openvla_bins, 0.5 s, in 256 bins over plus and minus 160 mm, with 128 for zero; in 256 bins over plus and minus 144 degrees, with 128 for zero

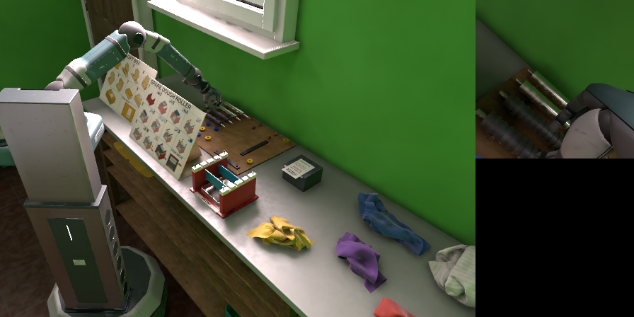R -124 -248 1927, -4 80 60, 78 -36 52, 20, tips 15 23 125, 15 71 126, 6 43 74. Base. Camera 1890, 2 -80 -59

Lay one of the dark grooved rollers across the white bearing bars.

127 136 136 128 128 128 51 128 128 128 128 128 128 128 128 128 128 128 128
